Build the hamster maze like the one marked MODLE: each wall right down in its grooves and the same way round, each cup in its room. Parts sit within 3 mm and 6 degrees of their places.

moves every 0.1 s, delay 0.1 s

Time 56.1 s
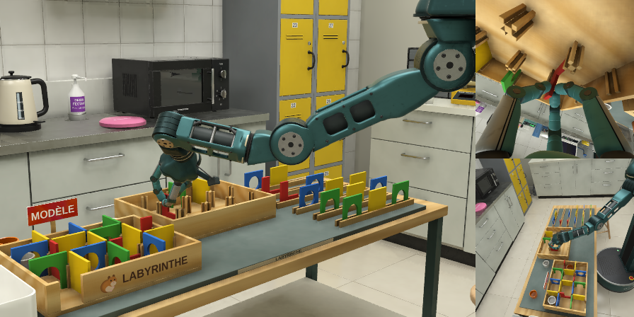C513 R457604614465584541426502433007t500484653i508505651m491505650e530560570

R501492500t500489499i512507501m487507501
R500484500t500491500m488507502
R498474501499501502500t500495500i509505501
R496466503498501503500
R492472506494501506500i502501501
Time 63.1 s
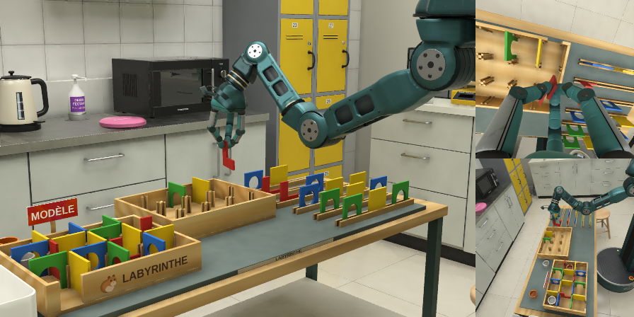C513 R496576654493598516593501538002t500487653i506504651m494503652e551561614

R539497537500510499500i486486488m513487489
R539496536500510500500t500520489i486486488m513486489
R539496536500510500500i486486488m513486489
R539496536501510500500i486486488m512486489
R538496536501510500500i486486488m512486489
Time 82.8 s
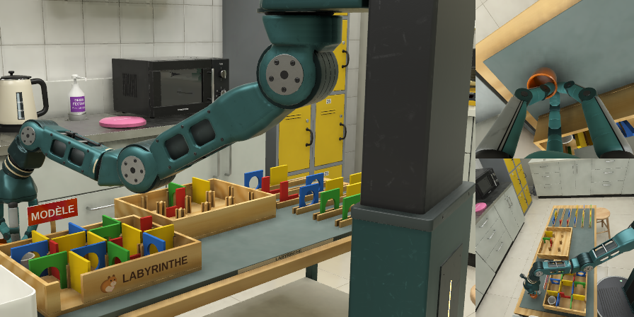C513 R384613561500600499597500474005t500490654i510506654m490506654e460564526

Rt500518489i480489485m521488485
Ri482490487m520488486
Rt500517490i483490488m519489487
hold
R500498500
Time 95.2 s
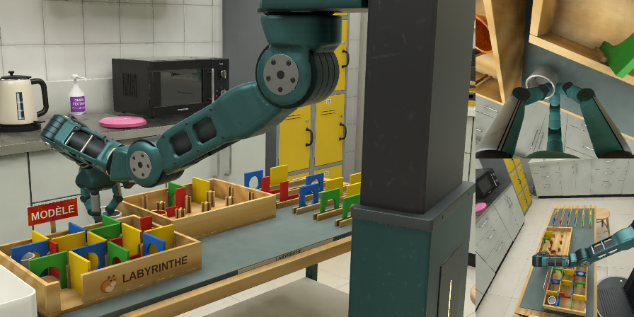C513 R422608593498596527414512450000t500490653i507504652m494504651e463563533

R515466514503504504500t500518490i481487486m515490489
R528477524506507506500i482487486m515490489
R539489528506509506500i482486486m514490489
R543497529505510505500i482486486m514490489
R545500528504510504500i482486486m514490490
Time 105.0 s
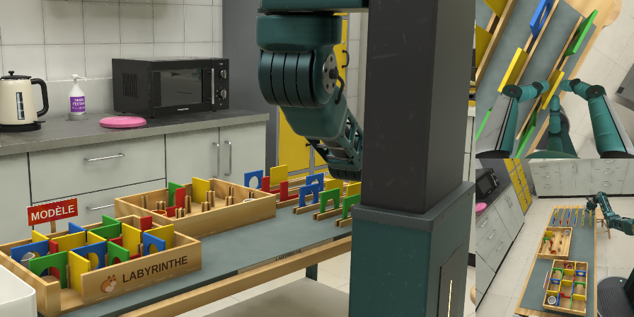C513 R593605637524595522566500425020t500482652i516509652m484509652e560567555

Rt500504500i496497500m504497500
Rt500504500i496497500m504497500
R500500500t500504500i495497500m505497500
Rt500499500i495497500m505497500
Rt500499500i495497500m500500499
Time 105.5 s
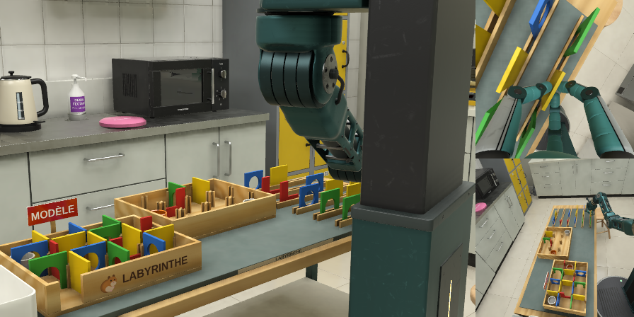C513 R593605637524595522566500425009t500486653i511506653m490506653e560567555

Ri494497499
Rt500506498i495497497m506497497
Rt500512494i489493492m514492493
R500498500t500518491i483490487m520488488
R500489500t500518490i482489486m518489487
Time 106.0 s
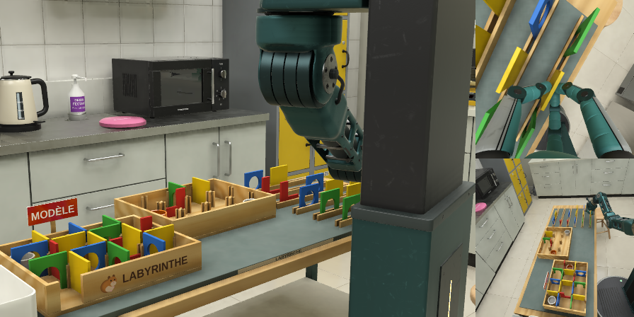C513 R593605637524595522566500425003t500486652i506504652m494504651e560567555

R500478500i483489487m517490488
R500466499i483489488m517490488
R498458499t500516491i484489488m517489488
R486457498i484489488m517489488
R472463497i484489488m517489488
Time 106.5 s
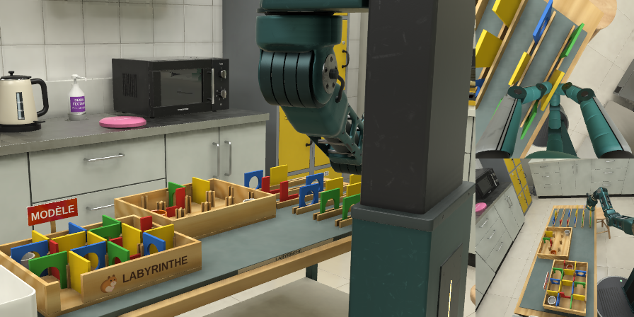C513 R592590636524594522566501425002t500486652i506503652m494503651e560562558

R458478495500500500500i484489488m517489488
R448492494i484489488m517489488
R444500494500499500500i484488488m517489488
R445501494i485488488m516488488
R446501494500500501500t500517491i485488488m516488488
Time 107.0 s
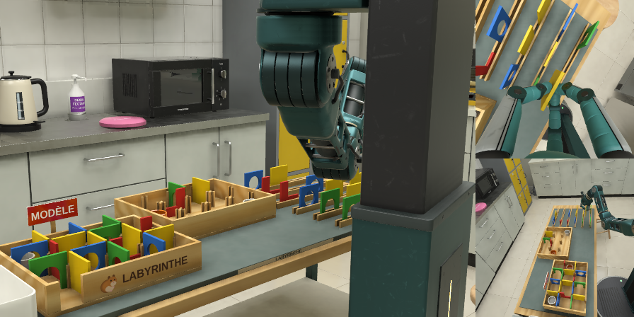C513 R568582634524594523567501426002t500486652i506503652m494503651e547570559

R445500494i485488488m516488488
R445500494i485488488m516488488
R445500494500499501500i485488488m516488488
R446500494i485487488m516488488
R446500493i486487488m516487488
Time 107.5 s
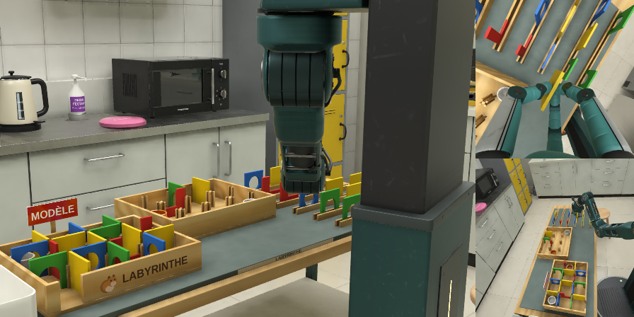C513 R538582630523595523567502426002t500486652i506503652m494503651e530575558

R445500493i486487488m516487488
R445500494i486487488m516487488
R445499494501499501500i486487489m516487488
R446499494i486487489m516487488
R450501494i486486489m516487488
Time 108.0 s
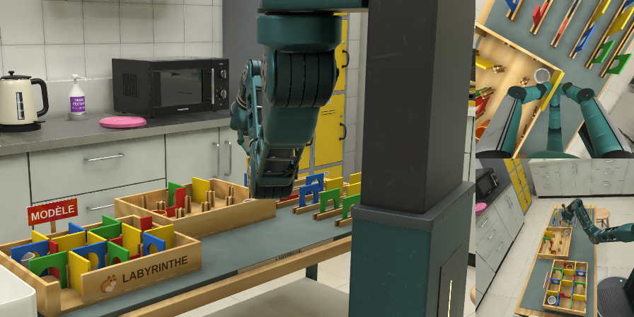C513 R509582627522594524568503427002t500486652i506503652m494503651e513577556

R456503495i486486489m516487488
R466504496i487486489m516486488
R476504497i487486489m516486488
R488503499i487486489m515486488
Ri482489486m516486487
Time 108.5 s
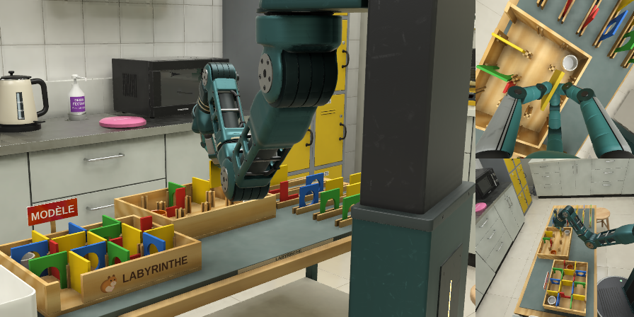C513 R490583624522594524568503427002t500486652i506503652m494503651e504577553

R500500500m516486487
Rm515486487
Rm515485487
R501505501500500501500m515485487
R501510502500500502500
R501515501
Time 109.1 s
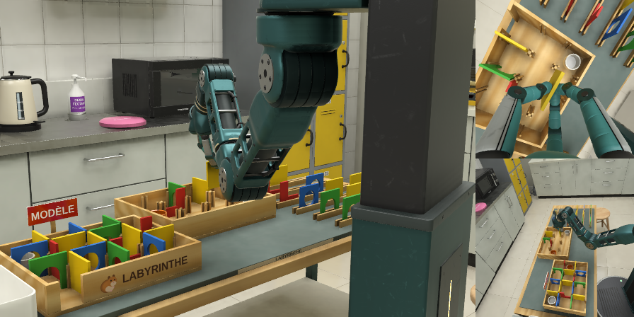C513 R490585625521595525568504427001t500486652i506503652m494503651e505578553

R500517500
R500518500
R500517500
R500518500
R500519500
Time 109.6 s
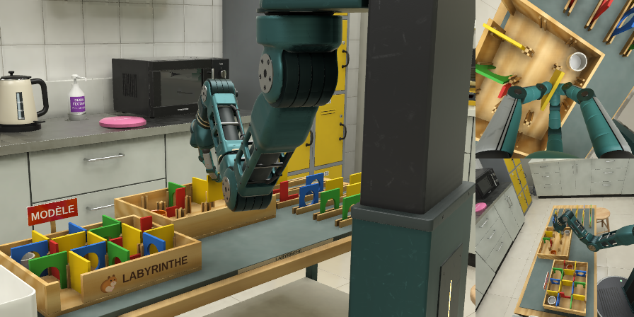C513 R490593625520595524568504427001t500486652i506503652m494503651e506581549

R500518500
R500516500
R500513500
R500509500
hold
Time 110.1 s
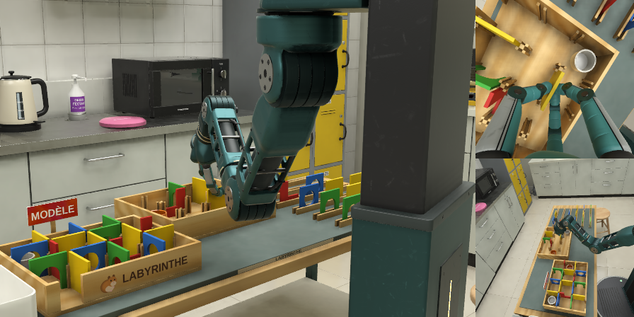C513 R490603625520595524568505427001t500486652i506503652m494503651e507585545

hold
R500500500
hold
Rt500513494i486492491m514492491
R500501500t500504498i495497497m505497497
Rt500499500i501500500m499500500
hold
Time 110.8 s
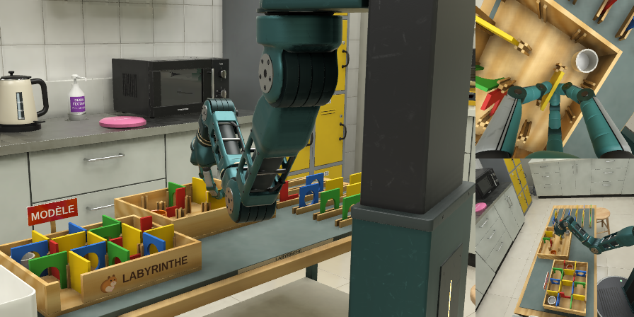C513 R490603625520595524568505427002t500486653i506504652m494503651e508585545

Rt500499500i501501500m499501500
R500500500t500498499i502501499m498501499
R500498500t500495500i506504500m493504500
R500489500t500488499i514508500m485508500
R501479500t500490500m487508501
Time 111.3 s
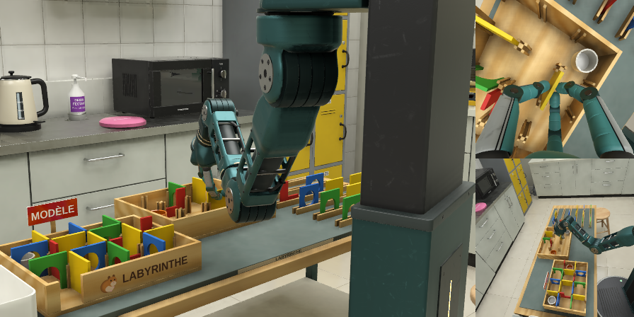C513 R490603625520595524568504427014t500480653i511506652m489506651e508585545

R510471501498500501500t500496500m492505501
R522468502497500502500t500501500
R537478504496500503500
R549491506495501504500
R554498506495501504500
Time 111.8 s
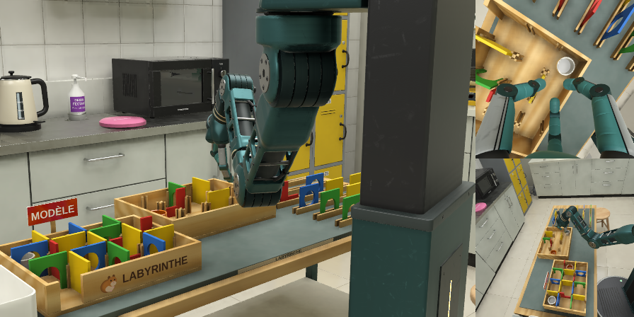C513 R504590627516597519567504426034t500474652i522513652m479512652e515579554

R555499506495500504500
R554499506495500504500
R554500506494500504500
R554500506494501504500
R555500506495501505500
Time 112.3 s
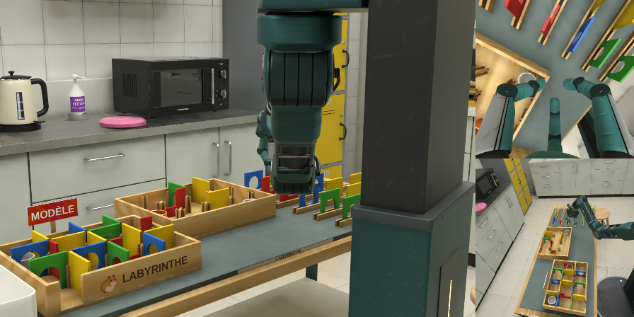C513 R530590629509599510567501426034t500474652i522513652m479512652e530575558

R555500506495500505500
R553501506495500504500
R546507505496500503500
R538514504497500503500
R524519502
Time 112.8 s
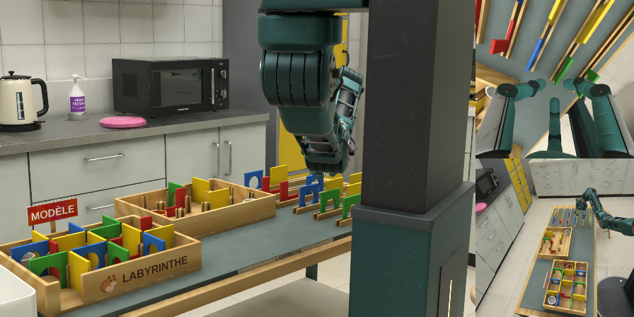C513 R557592632501600501567500426034t500474652i522513652m479512652e548564562

R511518501499501500500
R502512500
R500504500
hold
hold
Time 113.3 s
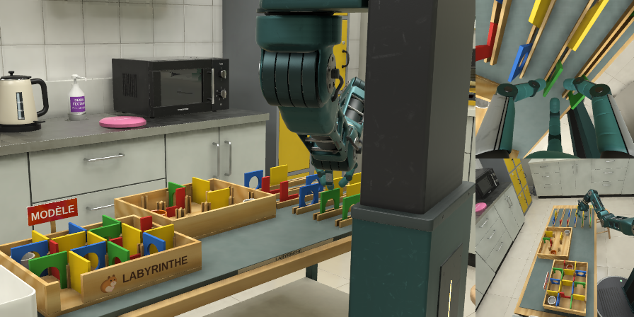C513 R562598633500600499566499425034t500474652i522513652m479512652e551563562

R499506501501499500500t500504500i496498500m504498500
R499512501
R499514500t500504500m504498500
R499511501t500504500i496498500m504498500
R500509500t500504500i496498500m504498500
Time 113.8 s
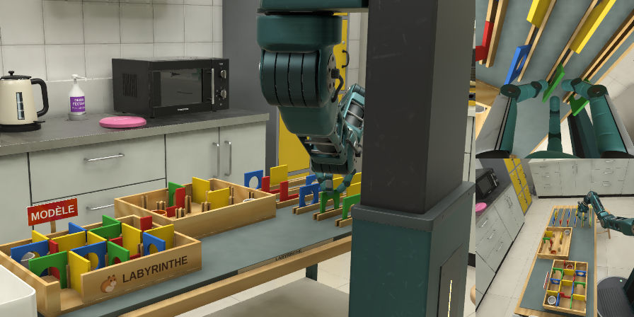C513 R562603633500600500567500426026t500479652i518511652m482510652e551564561

R500506500t500504500m504498500
R500503500t500504500i496498500m504498500
Rt500504500i496498500m504498500
Rt500504500i496498500m504498500
Rt500504500i496498500m504498500
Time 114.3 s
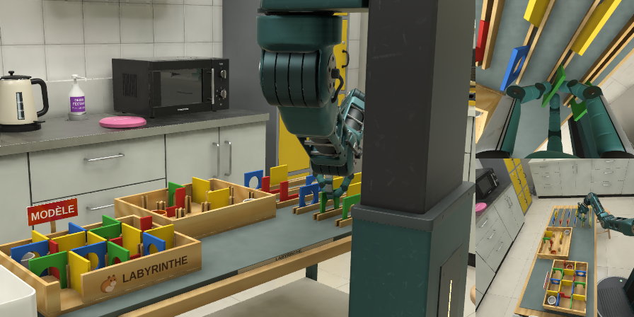C513 R562605633500600500567500426013t500485652i513508652m488507652e551565560

Rt500500501i496498500m504497500
Rt500499500i496497500m500500499
Ri495497500m499500500
Ri495497500m499501500
Ri495497499
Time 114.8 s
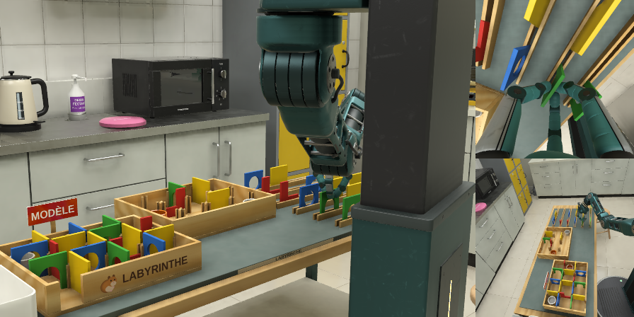C513 R562605633500600500567500426009t500484653i509505653m489506652e551565560

R500499500t500508497i492496495m508496496
R500490500t500514493i486492489m515491490
R500479500t500518491i481489485m519489487
R500467499
R498459499i482490487
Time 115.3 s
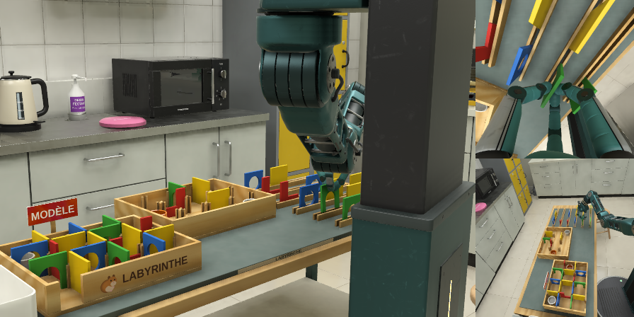C513 R562597633500600500567500426002t500486652i506503651m494504650e551563562

R488457497500500501500
R475462494
R461477490
R452491488500500500500
R448499487
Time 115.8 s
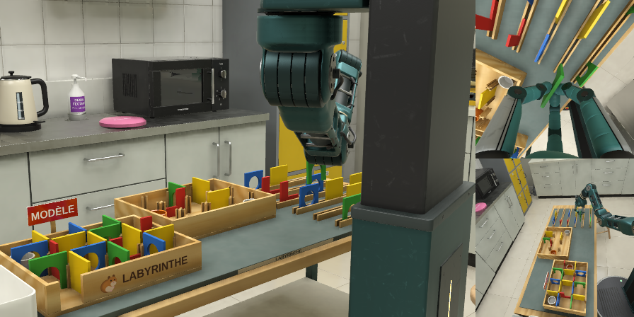C513 R547581629500600501567501426002t500486652i506503651m494504650e544563564

R448500487500500501500
R448500487
R448500487
R448500488
R448501488501500501500i483490488
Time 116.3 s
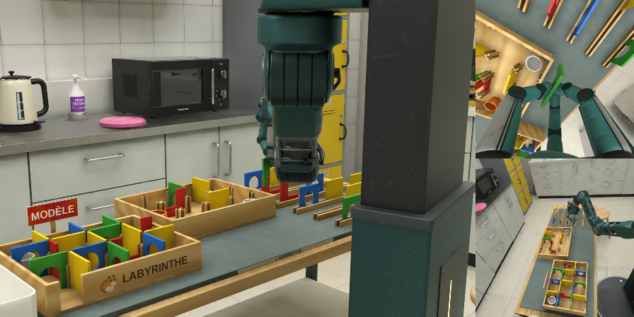C513 R522581623499600501567502426002t500486652i506503651m494504650e532570562

R448500487
R448500487
R448499487
R449500488500499501500
R453502489
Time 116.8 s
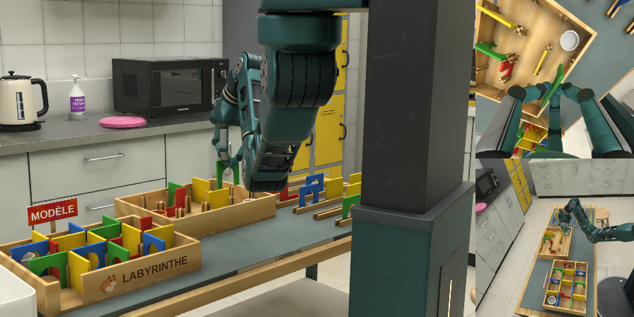C513 R491581615498600503567503426002t500486652i506503651m494504650e512574558

R458503489
R467503491
R477503495
R489503498
R497501499
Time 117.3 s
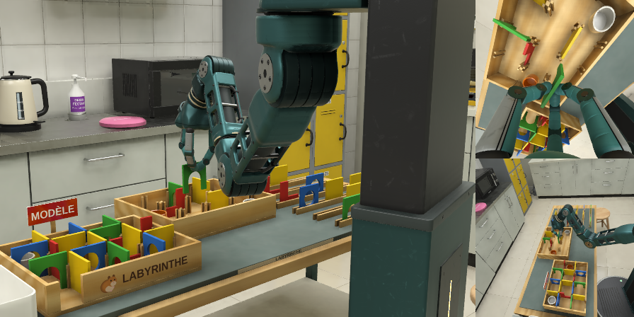C513 R475583612498600502567503426002t500486652i506503651m494504650e503575555

hold
hold
R500505501501502501500
R501511501502503502500t500517490i483491488
R501515500
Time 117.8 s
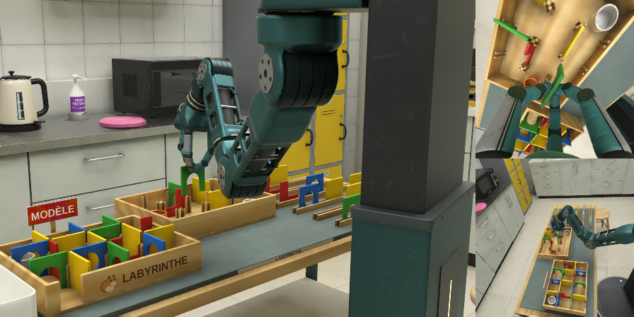C513 R475585612496600504566505425002t500486652i506503651m494504650e504577553

R501517500
R500518500t500517491i483491489
R500518500
R500519500
R500519500
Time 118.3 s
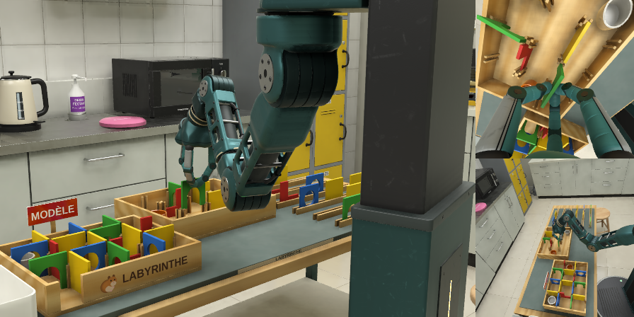C513 R476594612496600504565506424002t500486652i506503652m494504650e505581550

R500518500
R500517500
R500513500i483492489
R500509500
R500504500
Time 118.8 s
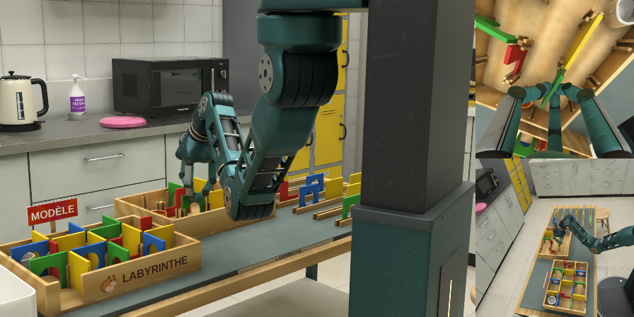C513 R476603612496600504565506424002t500486652i506503652m494504650e507585545

Ri483492489
Ri483492489
Ri483492489
R500500500t500513493i487494492m512493492
R500501500t500505498i496498498m504498498
Rt500499500i501500500m499500500
Rt500499500i501501500m499501500
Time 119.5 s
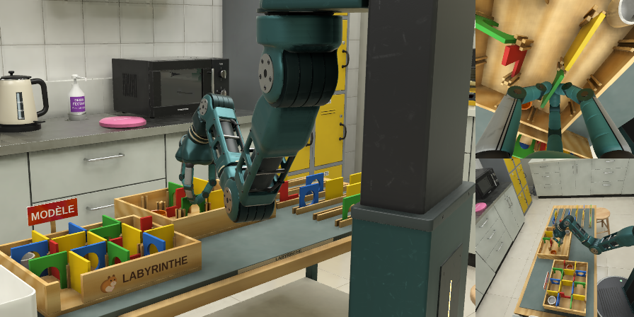C513 R476603612496600504565506424003t500485653i506504652m493504650e507585545

Rt500499500i502501500m499501500
Rt500499500m498501500
R500498500t500495499i506504500m494503500
R500489500t500488499i516509500m487508501
R501479501t500490499i513508500
R508471504t500496500
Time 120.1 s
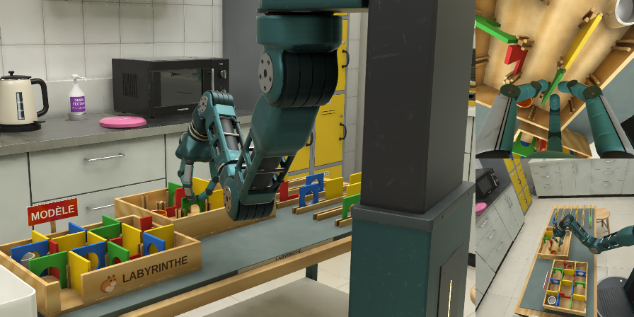C513 R476599612496600504565506425030t500474652i519511652m482511651e506583547

R519469508501500499500m497502501
R532478515501500498500
R543491520501500497500
R548498522501500497500
R548500522501500497500
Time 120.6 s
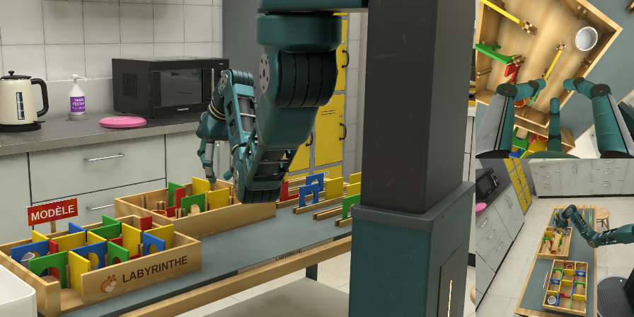C513 R491590619499600506565505425034t500474652i522513652m479512652e511578554

R548500522501500496500
R548500522502500496500
R548500522502499497500
R548500522502499497500
R548500522502500497500
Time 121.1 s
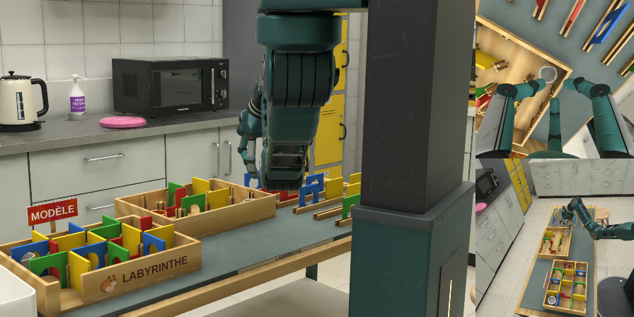C513 R520590632505599509566503425034t500474652i522513652m479512652e527572561

R548500522502500496500
R548500521501500496500m499500500
R546501521501500497500
R541507519502500497500
R534513515
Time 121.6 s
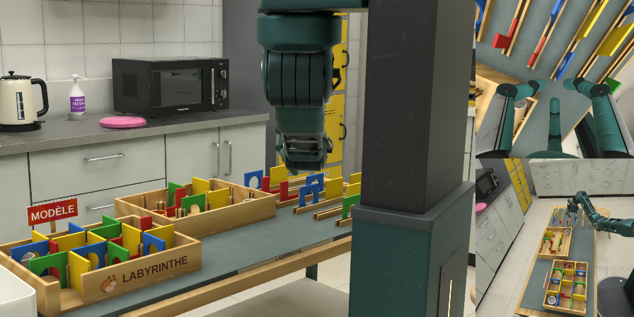C513 R545591644511599511567501425035t500474652i522513652m478513652e539562566

R521518509501500498500
R510518505
R502512502
R500504500
hold
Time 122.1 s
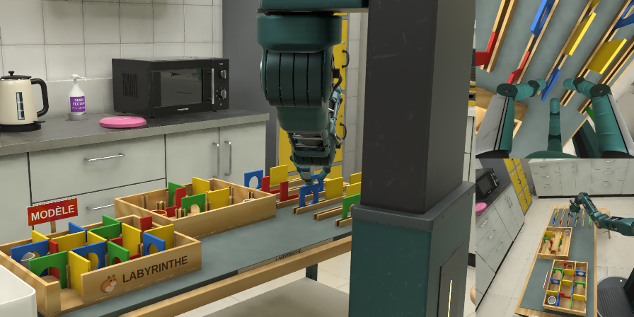C513 R551598647513599511567500425035t500474652i522513652m478513652e541561566

hold
R500505500t500502500i498499500m502499500
R500511500t500504500i497498500m504498500
R500513500501500500500t500504500
R500512500t500504500i496498500m504498500
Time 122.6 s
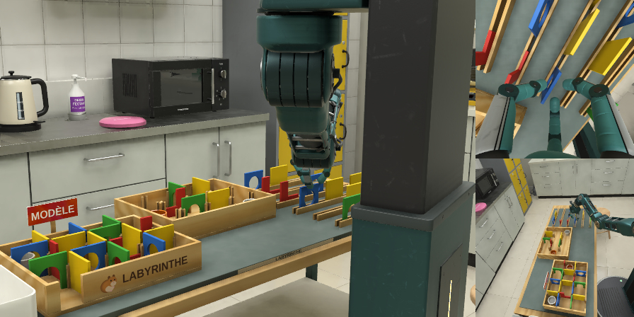C513 R551602647513598512567500425028t500478652i520511652m481511652e541563565

R500509499t500504500m504498500
R500505500t500504500i496498500m504498500
R500502500t500504500i496498500m504498500
Rt500504500i496498500m504498500
Rt500504500i496498500m504498500
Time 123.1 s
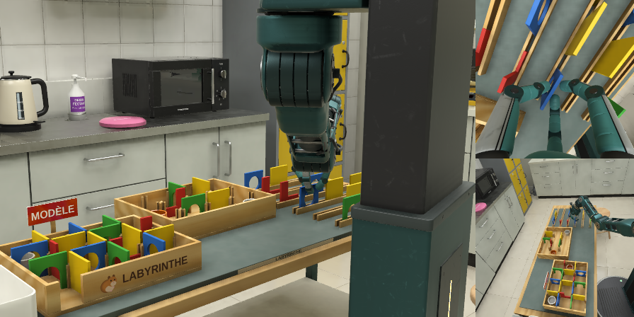C513 R551605647513598512567501425018t500483652i515509652m485508652e541564564

Rt500504500i496498500m504498500
Rt500504500i496498500m504498500
Rt500499500i496498500m504497500
Rt500499500i496497500m500500499
Ri495497500
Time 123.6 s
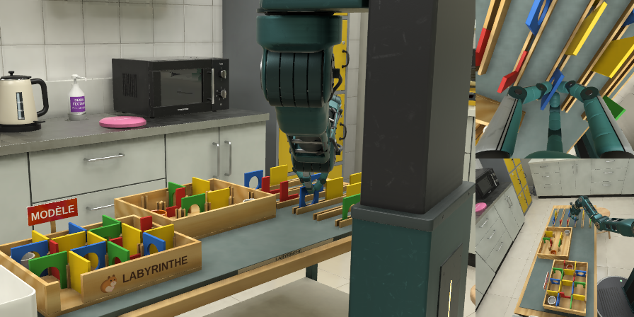C513 R551604647513598512567501425009t500485653i511506653m490506653e541564564

Ri495497500m499501500
R499499500i495497499
R499491500t500507497i492495495m507496497
R500480500t500513493i486492489m515491491
R500468500t500518490i481489485m519489486
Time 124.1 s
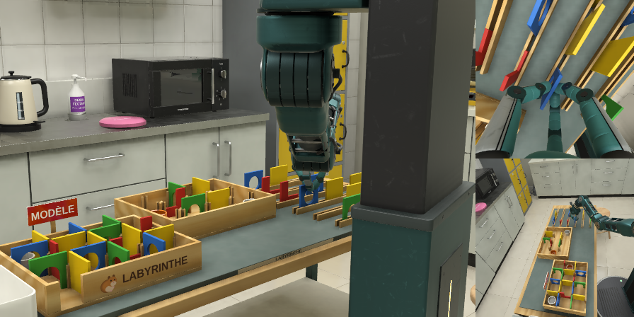C513 R551601647513598512567501425003t500486652i506503652m493504651e541563565

R499460499t500517491i483490487m516491488
R490458499
R478461498m515491490
R464475497
R453490496
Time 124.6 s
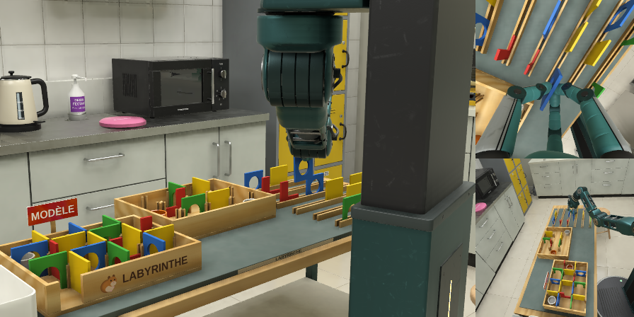C513 R542581646513598513567501425002t500486652i505503651m494504650e537557569

R448499496500500501500
R448500496
R449500496
R449500496
R449500496501499501500
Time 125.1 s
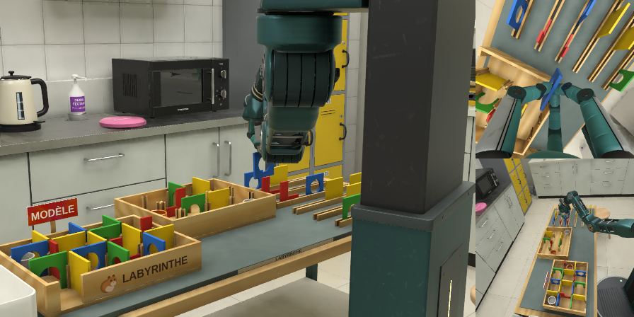C513 R514581644512598513567501425002t500486652i505503651m494504650e521561568

R449500496
R449500496
R450500496
R453501496501500501500
R459503496
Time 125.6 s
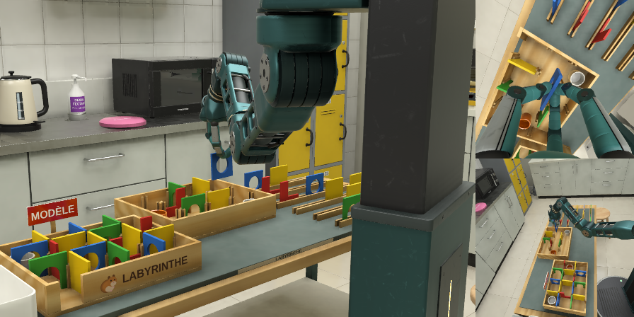C513 R488581641511598514567503426002t500486652i505503651m494504650e507560566

R468504497t500517491i484490488
R477504498
R488502499
hold
hold
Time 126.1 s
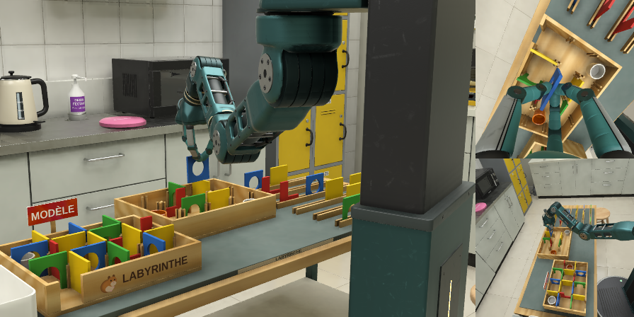C513 R477583641511598514567504426002t500486652i505503651m494504650e501560565

R501500500i484490489
hold
hold
R500505500500501501500
R501511500500501503500
R501516500
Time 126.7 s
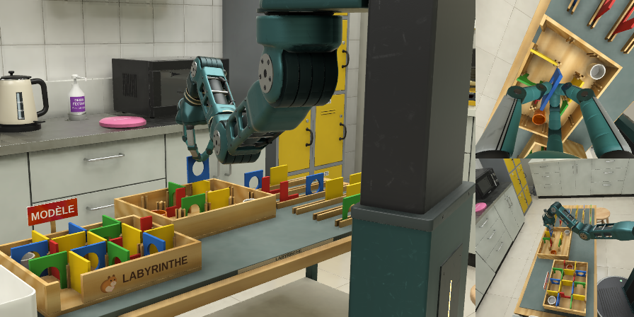C513 R477584641510599514566504425002t500486652i506503651m494504650e502561564

R501517500
R500517500i485490489
R500518499
R500518500
R501519500
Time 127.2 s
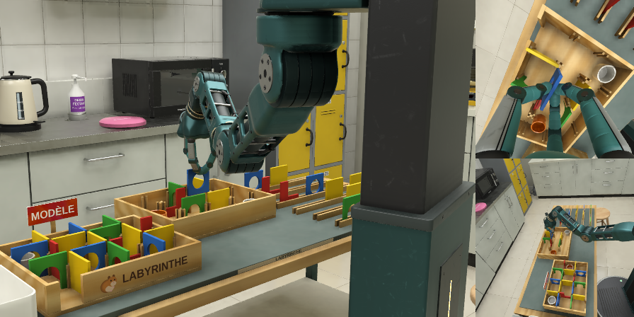C513 R477593641508599514566505425002t500486652i506503651m494504650e503565562

R501518500i485490490
R500517500
R500513499i485490490
R499509500i485490490
R500504500i485490489
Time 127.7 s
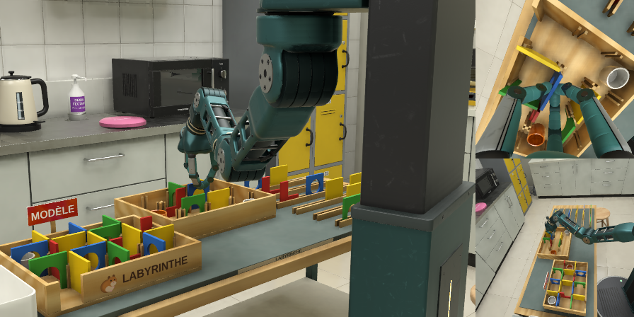C513 R478602640508599514566505425002t500486652i506503652m494504650e503569560

Ri485490490
Ri486490490m516491489
Ri486490490
Rt500513494i489492493m512493492
R500501500t500505498i496497498m504498498
Rt500499500i501500500m499500500
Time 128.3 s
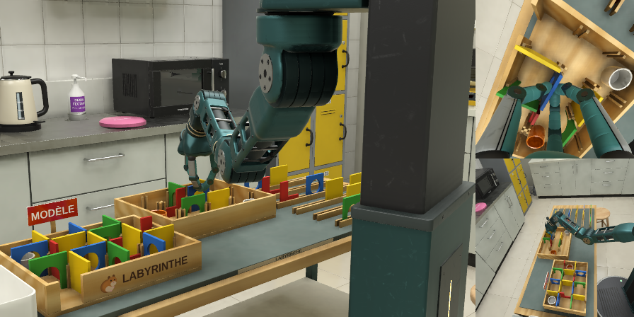C513 R478603641508599514566506425002t500486652i506503652m494504650e503569560

Rt500499500m499501500
R500501500500501500500t500499500i502501500m499501500
Rt500498499m498501499
R500498500t500495499i507504500m495503500
R500489500t500488499i515509499m487507501
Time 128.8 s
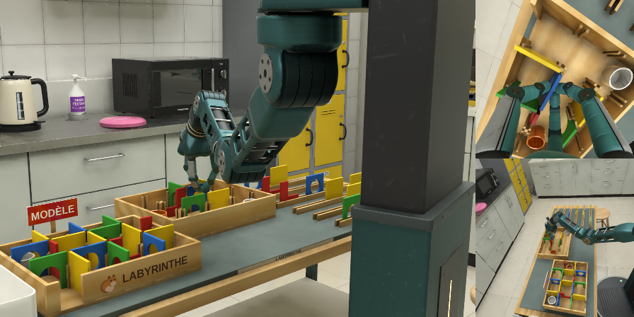C513 R478603640508599514566506425008t500482652i508505652m491505650e503569560

R502479500t500491500i513508500m488507502
R510472501501500499500t500496501
R521470502501500498500t500501501
R535479502501500497500
R546491503502500496500
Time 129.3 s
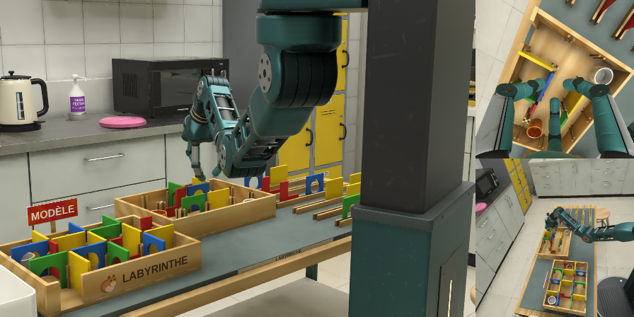C513 R482592641509598516566506425034t500474653i522512652m479512652e505566562

R552498504502500496500
R552500504502500496500
R552500504503500496500
R552500503503500495500
R553500503502500495500
